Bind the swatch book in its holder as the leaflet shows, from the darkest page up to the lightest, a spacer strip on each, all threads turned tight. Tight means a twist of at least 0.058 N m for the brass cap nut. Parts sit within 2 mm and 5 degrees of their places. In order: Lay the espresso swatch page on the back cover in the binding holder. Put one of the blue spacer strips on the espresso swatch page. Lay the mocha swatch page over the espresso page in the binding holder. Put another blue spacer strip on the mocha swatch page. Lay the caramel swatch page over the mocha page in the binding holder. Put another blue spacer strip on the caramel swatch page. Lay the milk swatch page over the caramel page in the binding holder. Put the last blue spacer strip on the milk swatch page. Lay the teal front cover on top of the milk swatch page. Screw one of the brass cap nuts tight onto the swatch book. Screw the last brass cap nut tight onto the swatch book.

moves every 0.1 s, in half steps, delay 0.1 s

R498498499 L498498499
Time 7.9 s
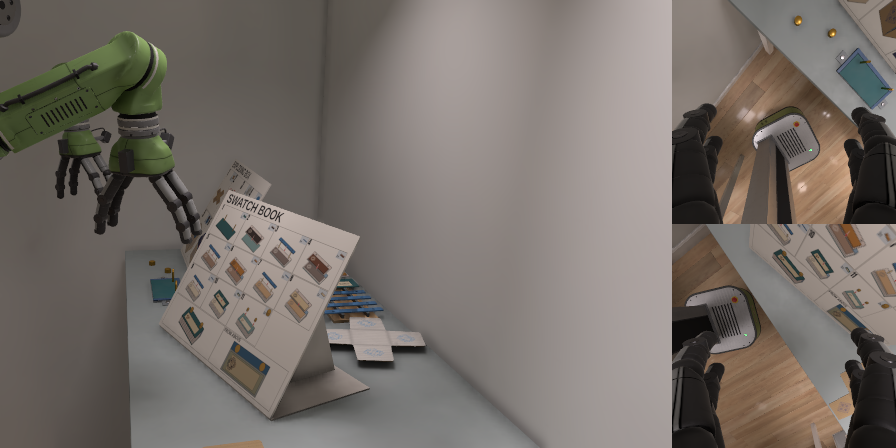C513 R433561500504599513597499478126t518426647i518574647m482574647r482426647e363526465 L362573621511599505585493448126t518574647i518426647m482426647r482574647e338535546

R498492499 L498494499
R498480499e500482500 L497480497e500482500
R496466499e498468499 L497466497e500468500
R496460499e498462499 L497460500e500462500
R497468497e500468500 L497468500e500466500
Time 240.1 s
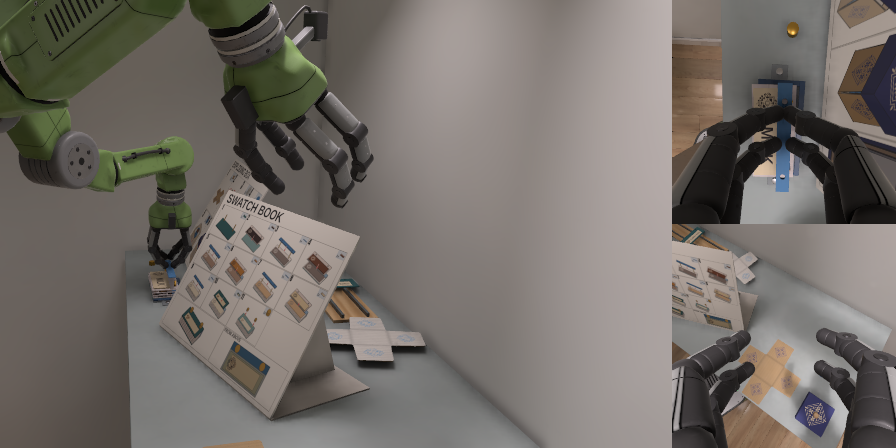C513 R500523413537579549580500440063t518460647i518540647m482540647r482460647e413506410 L414606606491597523594500534000t518506646i518493646m482491647r482510647e390539521

L497514500
L496510499
L499506499
L499504499
hold
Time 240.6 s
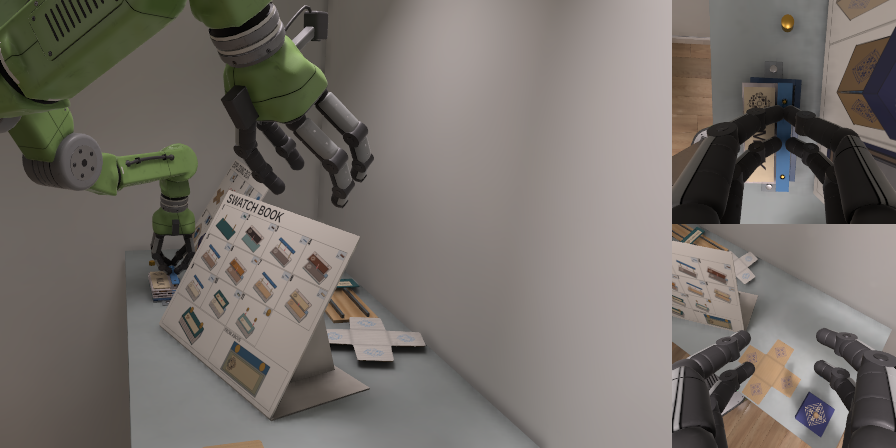C513 R500523413537579549580500440063t518460647i518540647m482540647r482460647e413506410 L415609606491597523594500534000t518506646i518493646m482491647r482510647e391539522

hold
hold
L497502500
L497506500
L497508500t500498499i500503499m500505498r500495498
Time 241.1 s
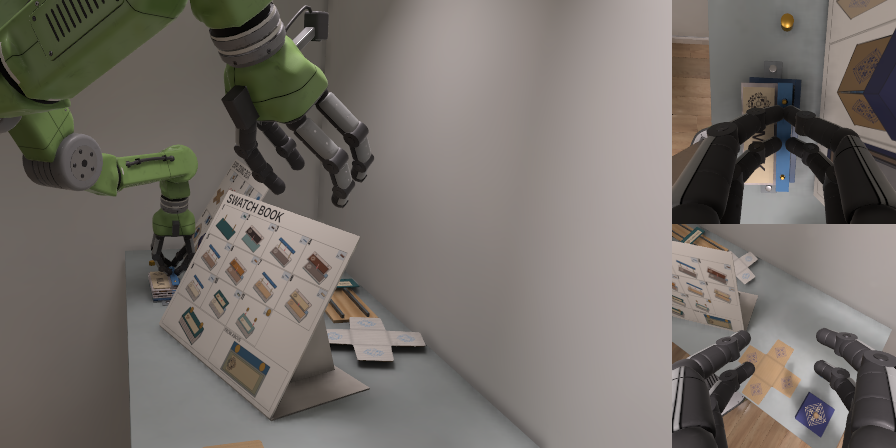C513 R500523413537579549580500440063t518460647i518540647m482540647r482460647e413506410 L415610607491597523594500534000t518506646i518493646m482491647r482510647e391539522

Lt500504500i500497500m500500499r500500499
Lt500511500i500490500m500494499r500506500
Lt500514500i500488500m500491499r500509500
Li500490501m500491501r500509501
Lm500494501
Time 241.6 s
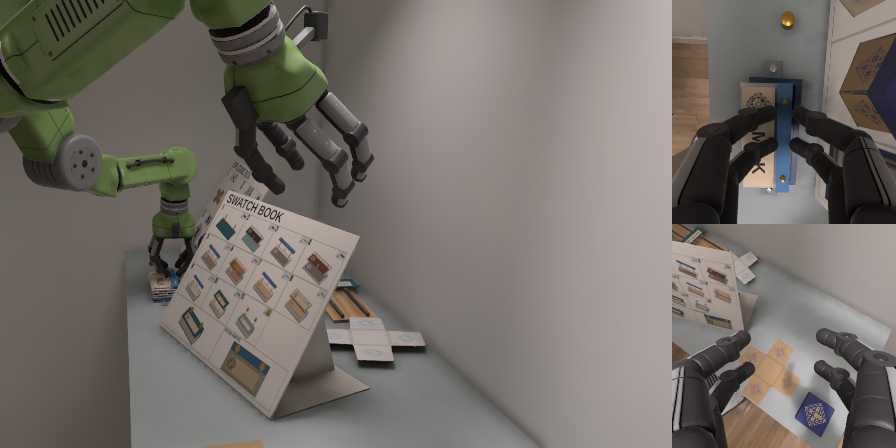C513 R500524413537579549580500440063t518460647i518540647m482540647r482460647e413506410 L415611607491597523594500534018t518517646i518484646m482485646r482515646e391540522

Lt500501500
Lt500499500i500500499m500499500
Li500501500
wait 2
L496484499
L491472497
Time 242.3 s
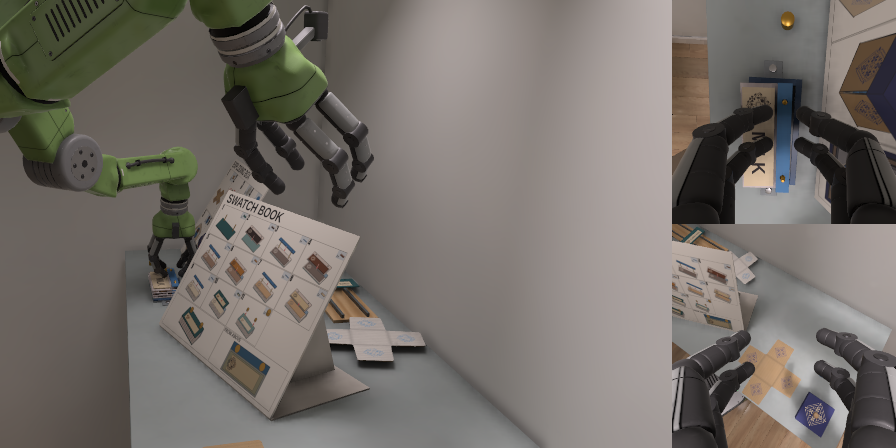C513 R500523413537579549580500440063t518460647i518540647m482540647r482460647e413506410 L415611607491597523594500534022t518519646i518481647m482481647r482519647e391540522

L481478493
L476490491501500499500
L481496493
hold
hold
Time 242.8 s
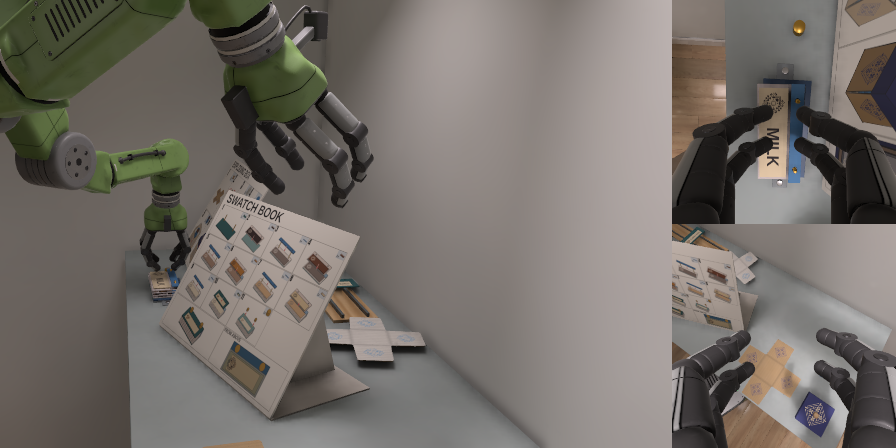C513 R500523413537579549580500440063t518460647i518540647m482540647r482460647e413506410 L411607605492597524594499534022t518519646i518481647m482481647r482519647e389539518

L500500500
hold
hold
L497500500
L497506500501500501500
L499510499
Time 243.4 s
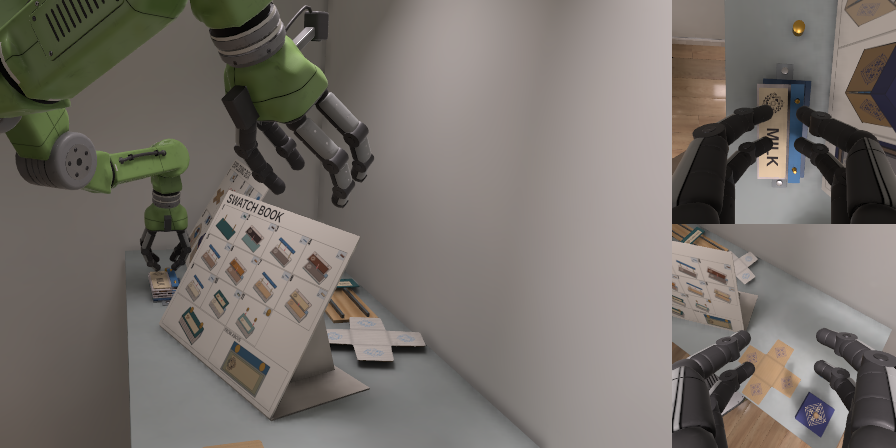C513 R500523413537579549580500440063t518460647i518540647m482540647r482460647e413506410 L412607605492597524594499534022t518519646i518481647m482481647r482519647e389539519

L499510499
L499510499
L497510500
L497508500
hold
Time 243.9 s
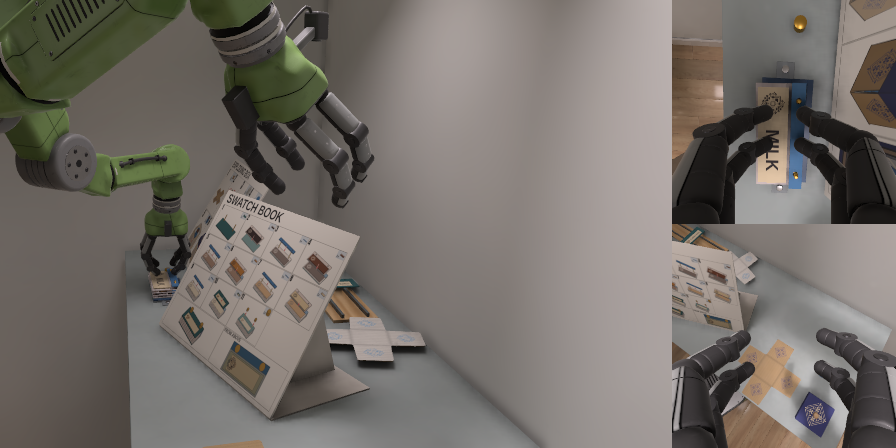C513 R500524413537579549580500440063t518460647i518540647m482540647r482460647e413506410 L412610605491597525594500534022t518519646i518481647m482481647r482519647e389539519

hold
hold
L497486500
L497474500
L500480500499500499500
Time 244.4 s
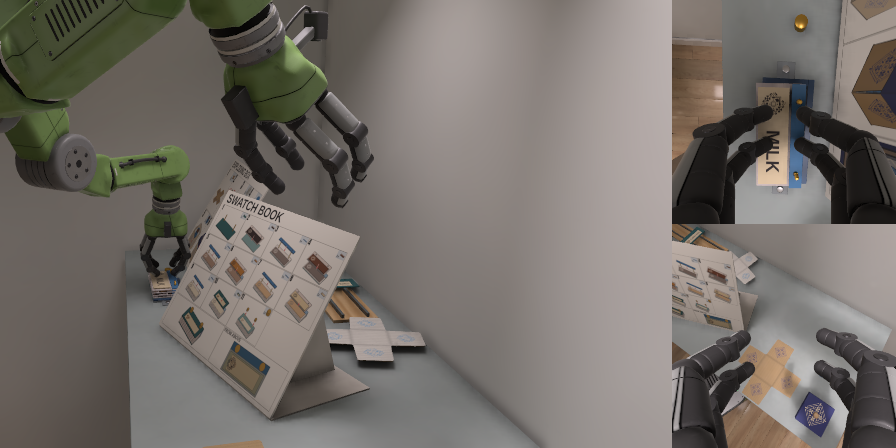C513 R500523413537579549580500440063t518460647i518540647m482540647r482460647e413506410 L411609605491596525594500534022t518519646i518481647m482481647r482519647e389539518

hold
L499498501
hold
hold
L497504500
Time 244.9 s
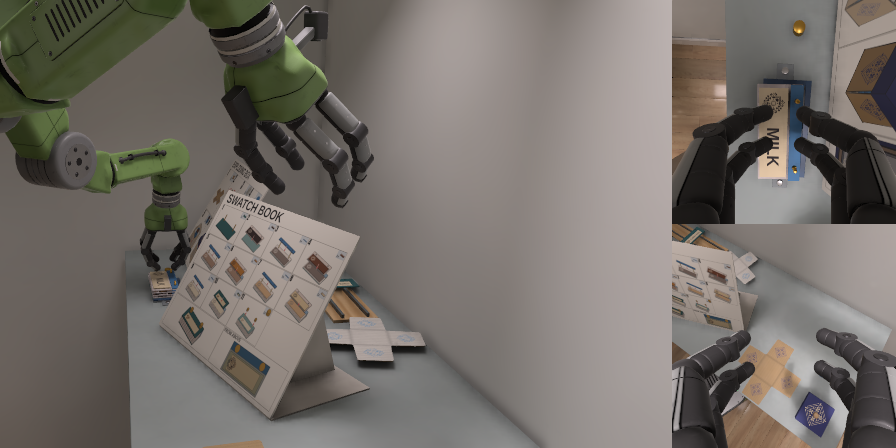C513 R500523413537579549580500440063t518460647i518540647m482540647r482460647e413506410 L412607605492597524594500534022t518519646i518481647m482481647r482519647e389538519

L497508500
L499510499
L499510499
L499510499
L497510500
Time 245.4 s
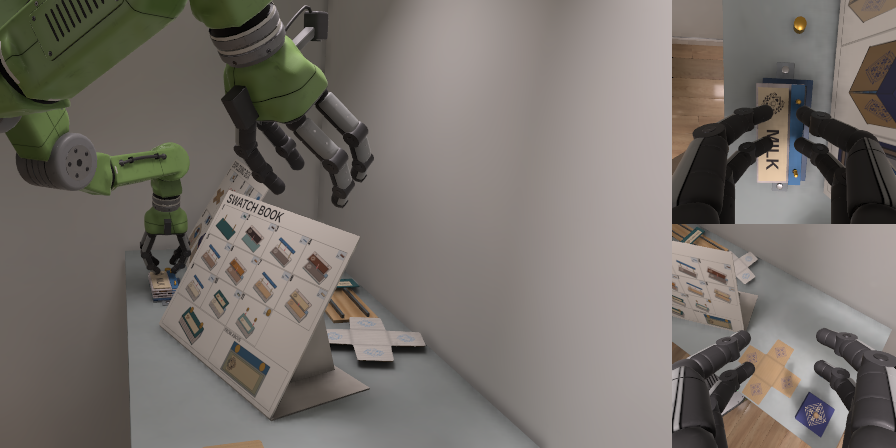C513 R500523413537579549580500440063t518460647i518540647m482540647r482460647e413506410 L412609605492597524594500534022t518519646i518481647m482481647r482519647e389539519

L499506501
hold
hold
hold
L499474499501504501500t500506501i500494500m500494500r500506500e497500494
L499444501504510501500t500511501i500488500m500488500r500511500e494494486
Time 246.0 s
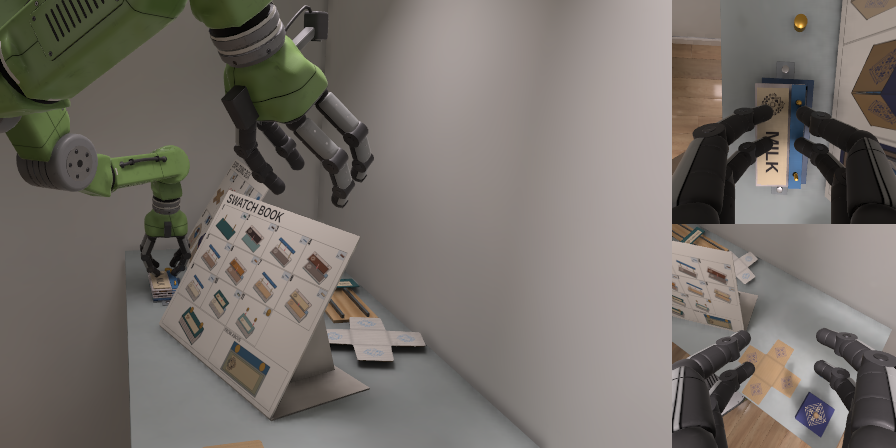C513 R500523413537579549580500440063t518460647i518540647m482540647r482460647e413506410 L412610605492597524594500534022t518519646i518481647m482481647r482519647e389539519

L499418504509520503500t500516500i500483500m500484500r500516500e493490482
L497406506511528503500m500487500
L499400513511530503500
L499400518511530503500
L502402530513530501500t500501500
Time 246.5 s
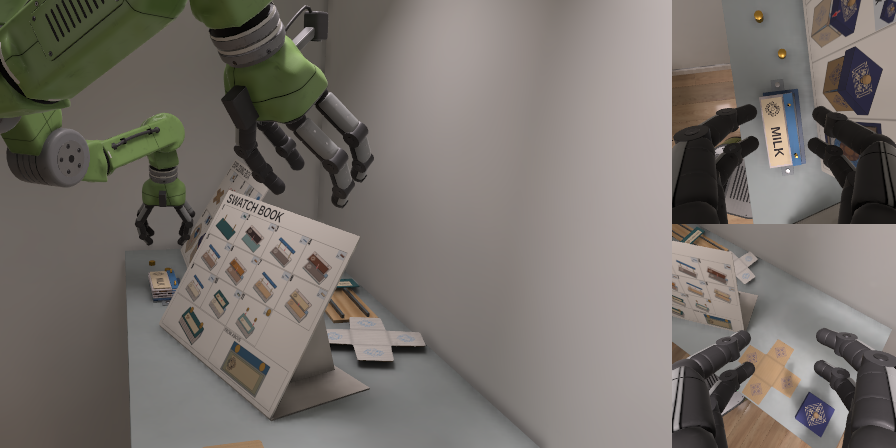C513 R500524413537579549580500440063t518460647i518540647m482540647r482460647e413506410 L412589607495594533599500515055t518536646i518465647m482465647r482535647e388536515

L502408541514530500500
L504414554514530500500
L504420562513532498500
L504424571513532498500
L504428573513530498500
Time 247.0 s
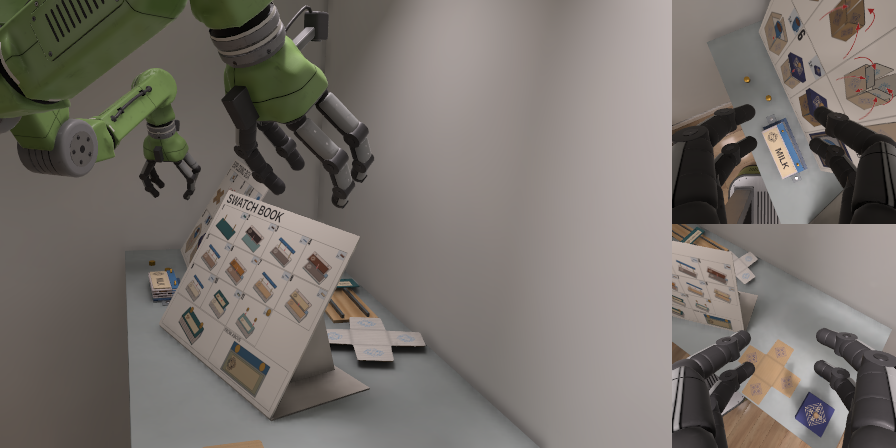C513 R500524413537579549580500440063t518460647i518540647m482540647r482460647e413506410 L414564619506589545599500486056t518536646i518464647m482464647r482536647e390533521

L506428572514530497500
L505428566513530496500
L502434552510524496500
L499444535510518496500
L499468518506510497500
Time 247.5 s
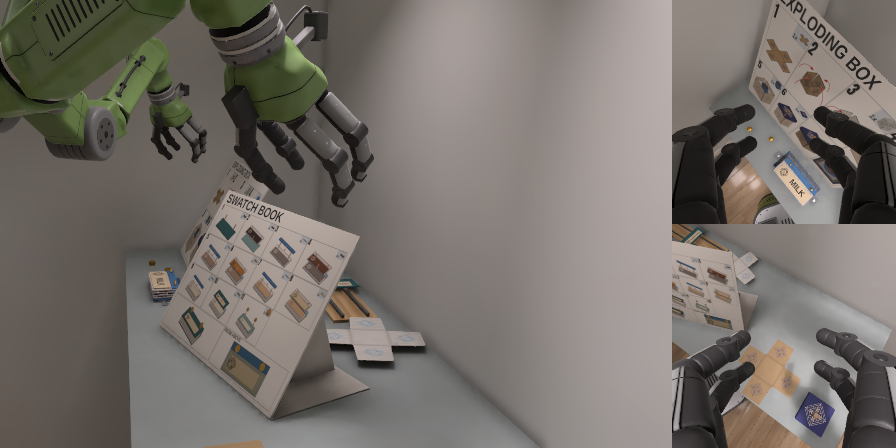C513 R500523413537579549580500440063t518460647i518540647m482540647r482460647e413506410 L416544638523583550591500459056t518536646i518464647m482464647r482536647e393527540

L499488504501504499500
hold
hold
hold
hold
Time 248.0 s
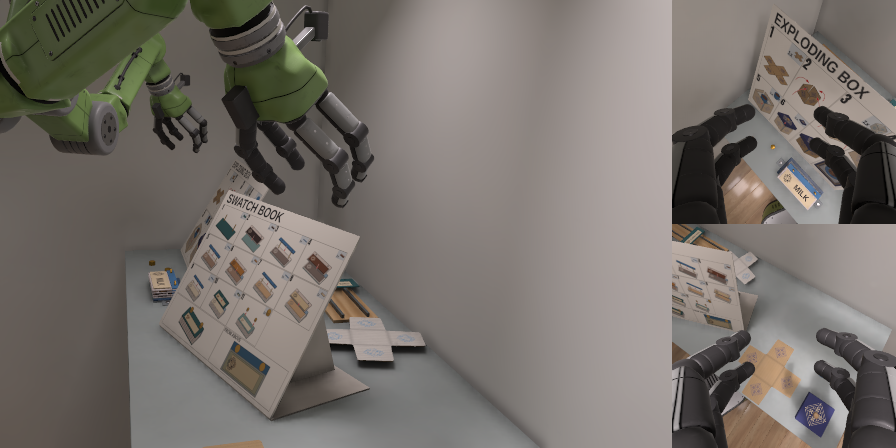C513 R500524413537579549580500440063t518460647i518540647m482540647r482460647e413506410 L416541640525582551590500456056t518536646i518464647m482464647r482536647e393527541

L496500499
hold
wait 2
B502499500
B508497499
L499500499 B518494497
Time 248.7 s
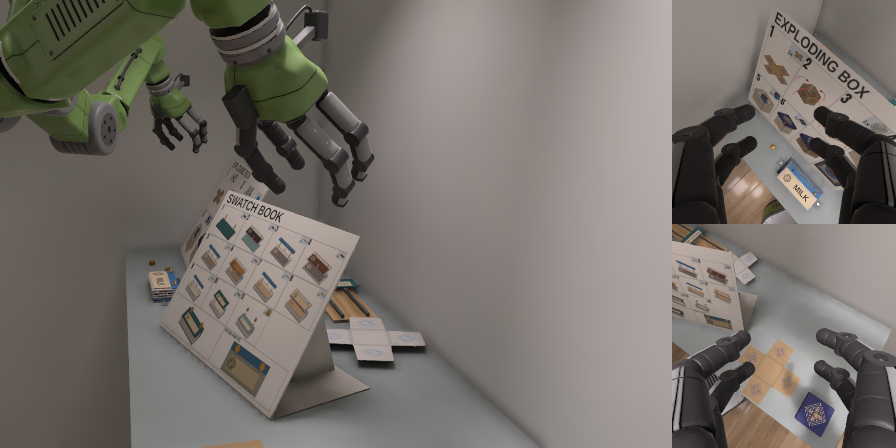C513 R501523413537579549580500440063t518460647i518540647m482540647r482460647e413506409 L416542640525582551590500456056t518536646i518464647m482464647r482536647e393527541

B527490496
B535487495
B543484494
B549482493
B553481493
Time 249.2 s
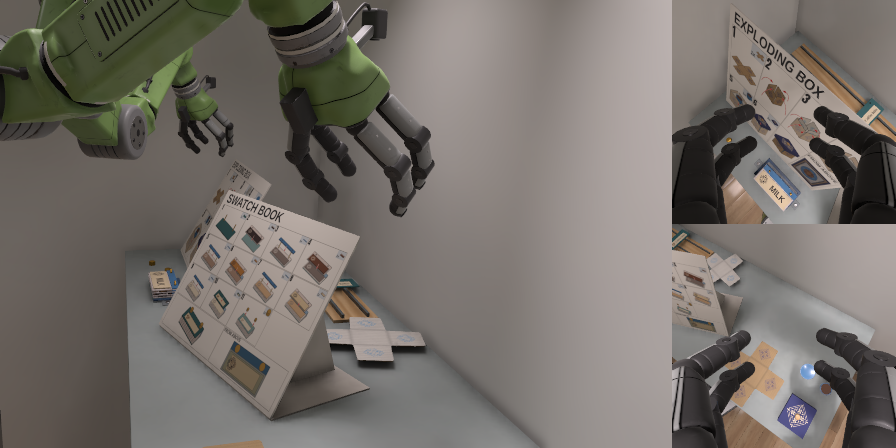C513 R516523402538579548579500438063t518460647i518540647m482540647r482460647e427506402 L436542631526582550589500454056t518536646i518464647m482464647r482536647e409527533

B556480493
B557480493
B556479492
B554480492
B551481493
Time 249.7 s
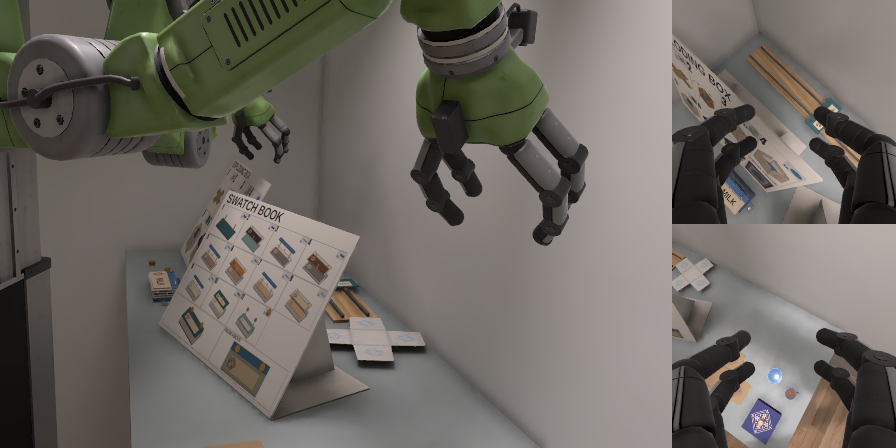C513 R544524385539579547577500436063t518460647i518540647m482540647r482460647e454506387 L470542615527582550588500452056t518536646i518464647m482464647r482536647e439527519

B546483494
B539486494
B532489495
B524492497
B514495499
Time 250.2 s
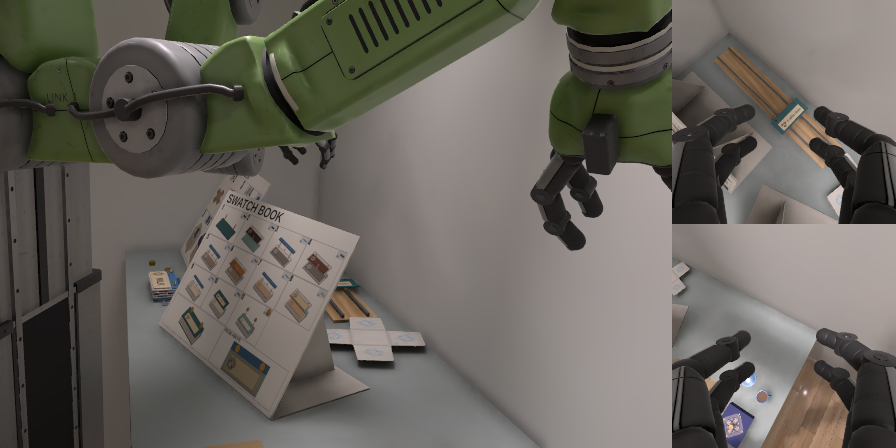C513 R563524370540579546575500434063t518460647i518540647m482540647r482460647e474506375 L494541603528582549587500450056t518536646i518464647m482464647r482536647e462527507

hold
hold
hold
hold
hold
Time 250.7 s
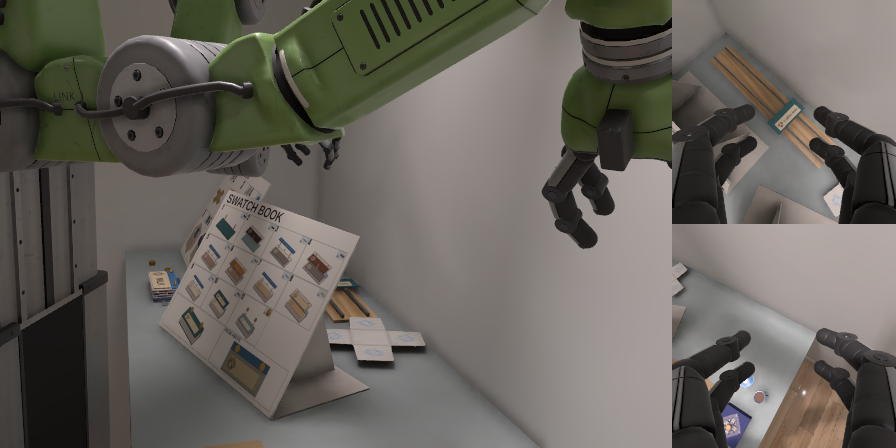C513 R564523370540579546575500434063t518460647i518540647m482540647r482460647e477506373 L495542602529582549587500450056t518536646i518464647m482464647r482536647e466527505

hold
hold
hold
hold
hold
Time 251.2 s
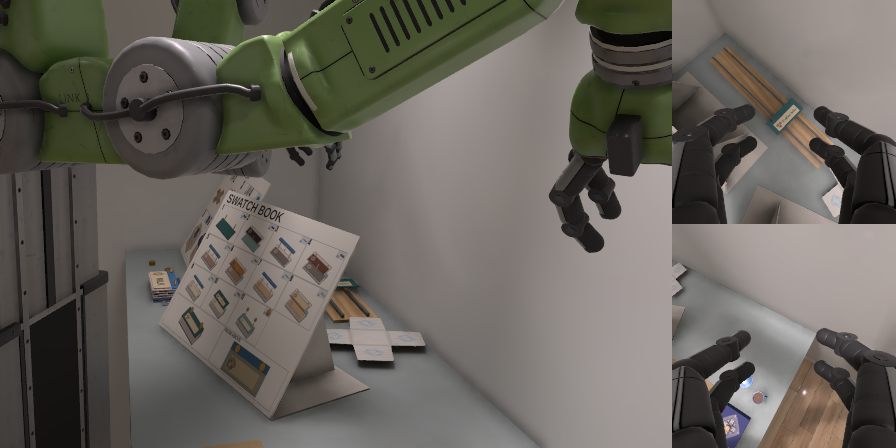C513 R565524370540579546575500434063t518460647i518540647m482540647r482460647e478506373 L497542602528582549586500450056t518536646i518464647m482464647r482536647e466527505

L504524508496508502500
L514550514495518503500
L523572525492526506500
L527584536491530508500
L529588540491534508500
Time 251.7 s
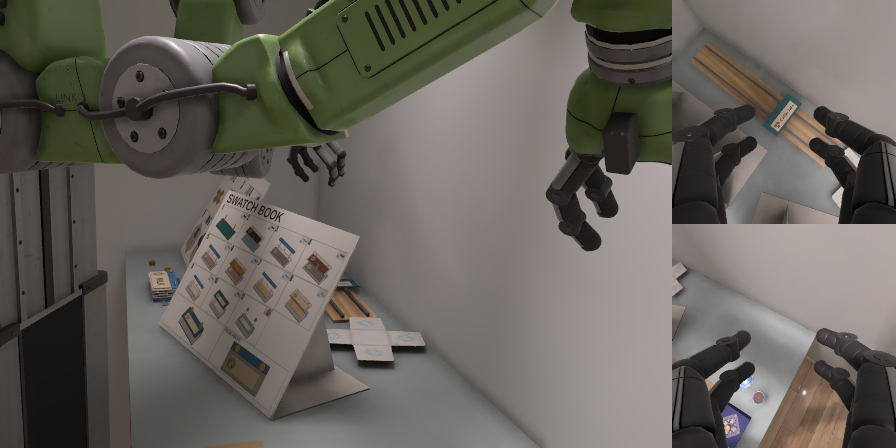C513 R565524370540579546575500434063t518460647i518540647m482540647r482460647e478506373 L500554606532586540578500438056t518536646i518464647m482464647r482536647e467528509

L529590540491534508500
L524590536492534509500
L520592530494534510500
L516596521494534510500
L513600516495532512500
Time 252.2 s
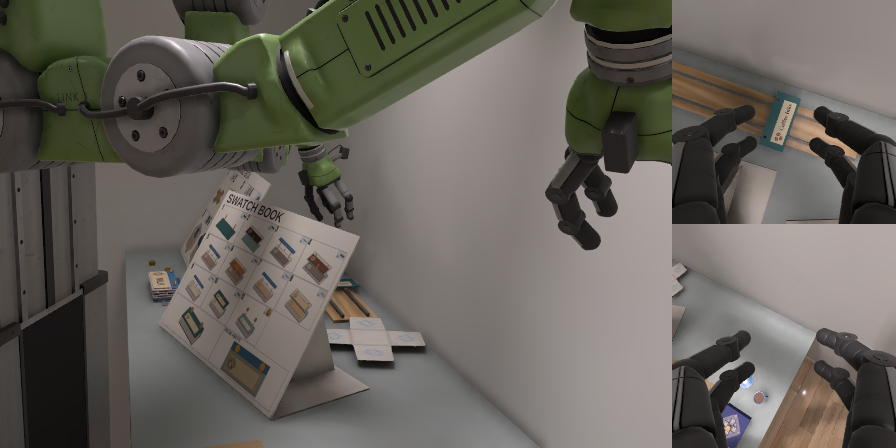C513 R565523370540579546575500434063t518460647i518540647m482540647r482460647e477506373 L508579615534592522555500416056t518536646i518464647m482464647r482536647e470528525

L507600511495532512500
L502598507495532512500
L500584503498526509500
L497564500500516506500
L497534497502506504500
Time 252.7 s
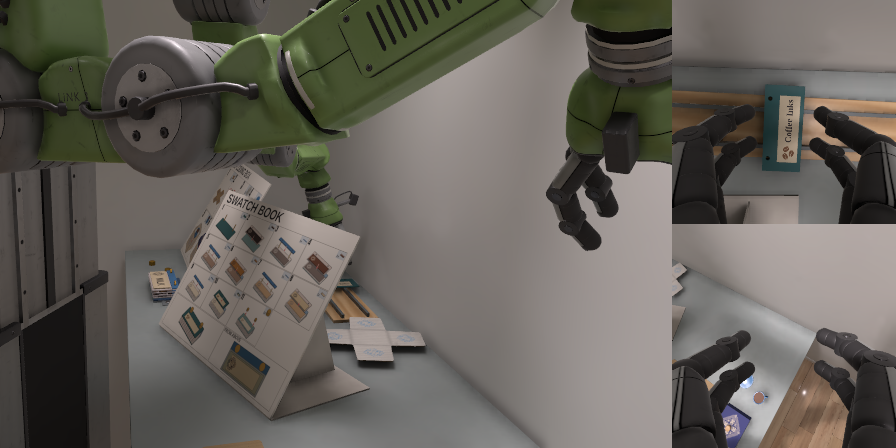C513 R565523370540579546575500434063t518460647i518540647m482540647r482460647e477506373 L509606618529595508530499404056t518536646i518464647m482464647r482536647e475527539

L497510497
hold
hold
hold
hold
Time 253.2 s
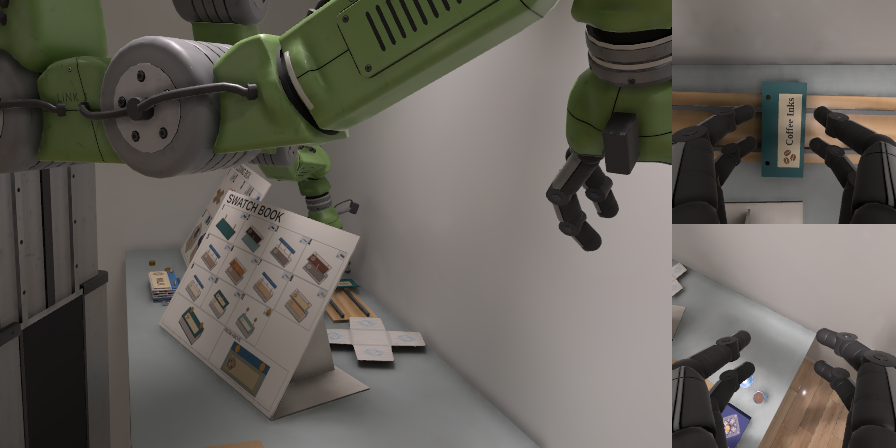C513 R565524370540579546575500434063t518460647i518540647m482540647r482460647e477506373 L509608617528596509529500404056t518536646i518464647m482464647r482536647e475527539

hold
L500496500
hold
hold
hold
L497516497
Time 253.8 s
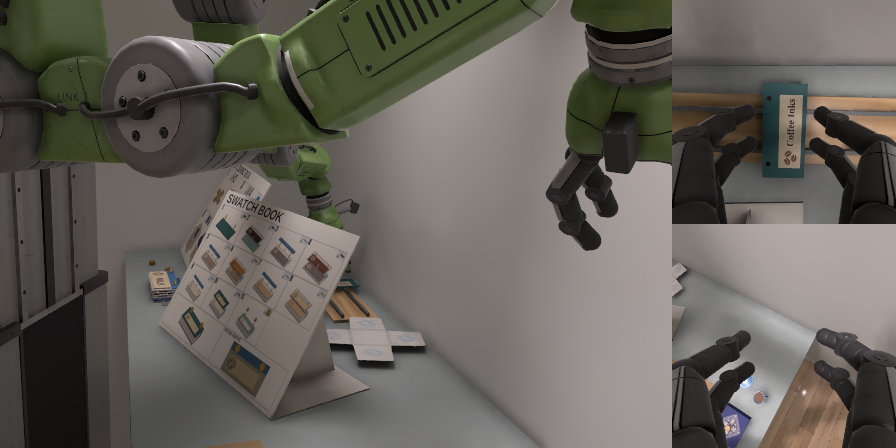C513 R565523370540579546575500434063t518460647i518540647m482540647r482460647e477506373 L510607618528596509529500404056t518536646i518464647m482464647r482536647e475527540

L498532499
L498534499
L498522499
L497510497
hold
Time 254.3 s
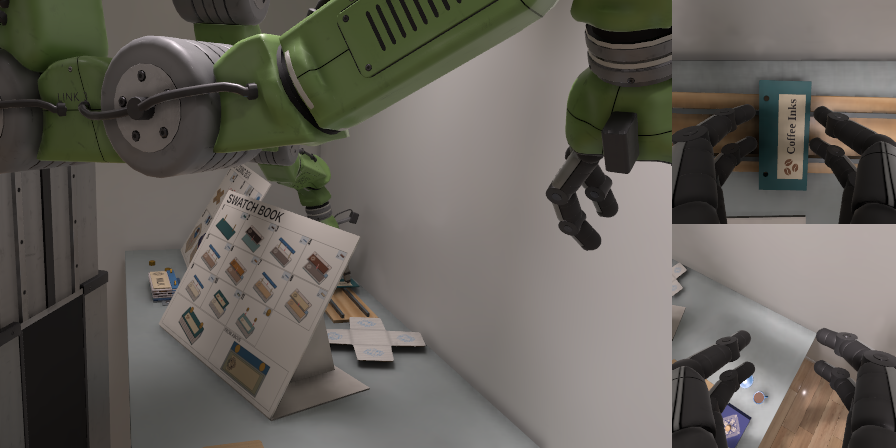C513 R565523370540579546575500434063t518460647i518540647m482540647r482460647e477506373 L510614618528596509529500404056t518536646i518464647m482464647r482536647e475527542

L497498497
Lt500497500i500503500m500503500r500497500
Lt500492500i500509500m500508500r500495500
Lt500490500i500505500m500510500r500495500
Lt500495500i500505500m500505500r500494500
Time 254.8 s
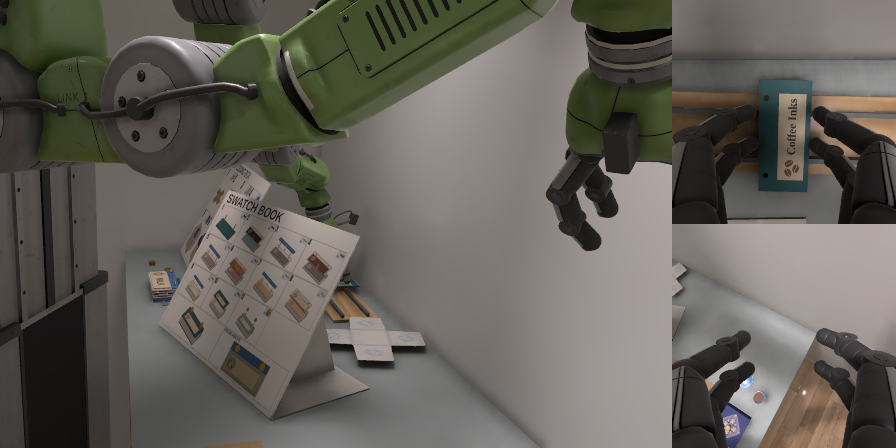C513 R565523370540579546575500434063t518460647i518540647m482540647r482460647e477506373 L510614618528596509529500404047t518531647i518468647m482468647r482533647e475527542

Lt500499500i500501500r500499500
Lt500497499i500508498m500506498r500492498
Lt500493498i500512497m500512497r500488497
hold
hold
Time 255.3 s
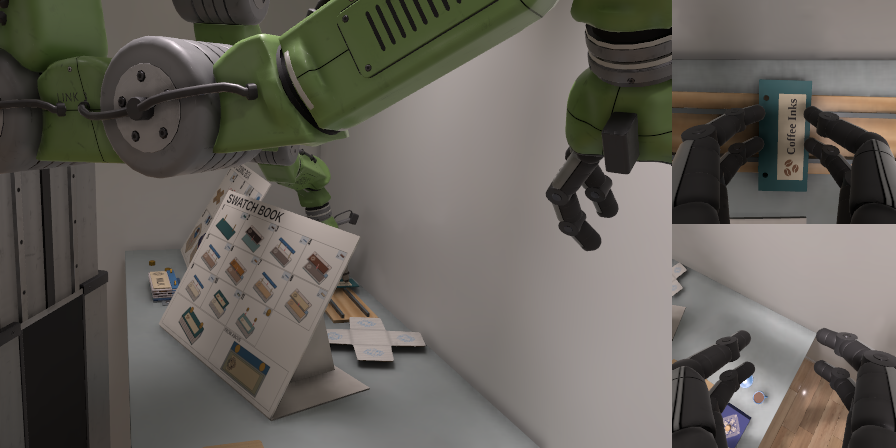C513 R565523370540579546575500434063t518460647i518540647m482540647r482460647e477506373 L510614618528596509529500404033t518525646i518476645m482471646r482530646e475527542

hold
Lt500505502i500493502m500503500r500495500
Lt500505502m500504500
Li500493502m500505500r500494500
Lr500493500
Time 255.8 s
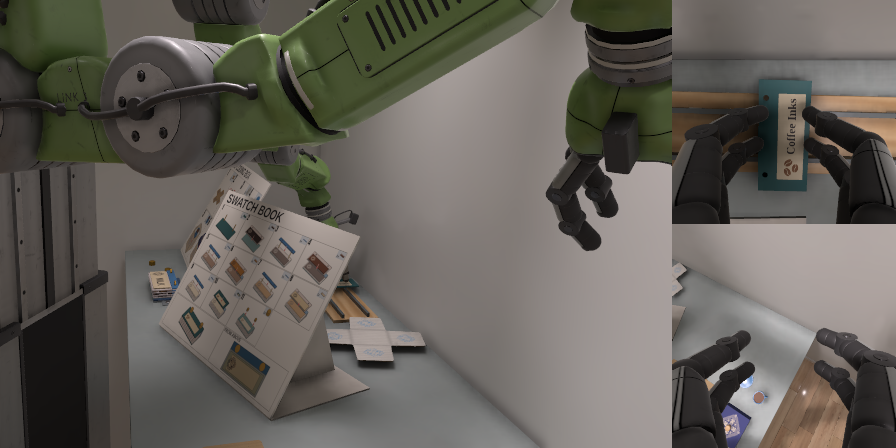C513 R565523370540579546575500434063t518460647i518540647m482540647r482460647e477506373 L510614618528596509529500404033t518525646i518476646m482471647r482529647e475527542

Lm500506500
Lm500507499r500492499
L498498499m500508499
L497496500
L497492500m500509498r500491498
L497490500m500509498
L498488499m500510498r500490498
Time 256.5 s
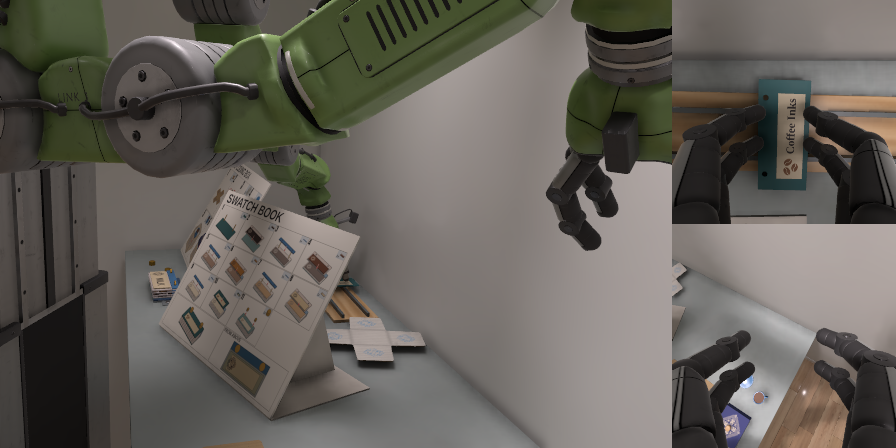C513 R565523370540579546575500434063t518460647i518540647m482540647r482460647e477506373 L509613618528596509529500404036t518526647i518474646m482471648r482529648e475527542

L498486499m500511497
L498486499r500489497
L498484499m500512497r500488497
L498478499
L498470496501502496500m500513496r500487496
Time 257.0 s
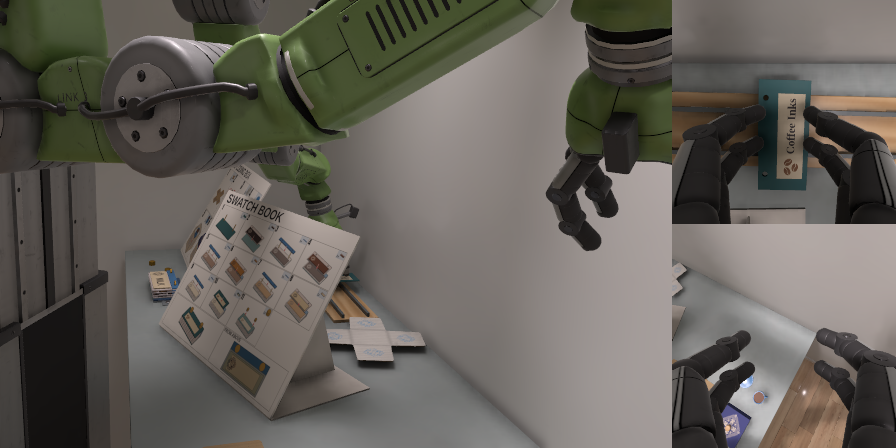C513 R565523370540579546575500434063t518460647i518540647m482540647r482460647e477506373 L509610618528596509529500404036t518526647i518474646m482471648r482529648e475527541

L497440495502504491500e488510477
L495412488502506488500m500514496r500486496
L495396481504508485500m500515496
L498396472503510484500r500485496
L498400462503510484500m500516495r500484495
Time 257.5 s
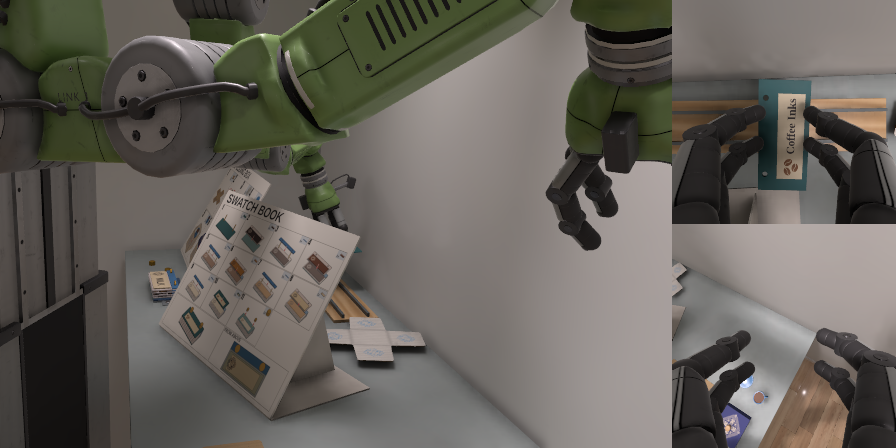C513 R565523370540579546575500434063t518460647i518540647m482540647r482460647e477506373 L509590615537592510525501403036t518526647i518474646m482471647r482529647e472528534

L499402455503508481500
L504410446501508483500m500517495r500483495
L506412440502510486500
L507418433499510489500m500518494r500482494
L511420431499510492500m500519494
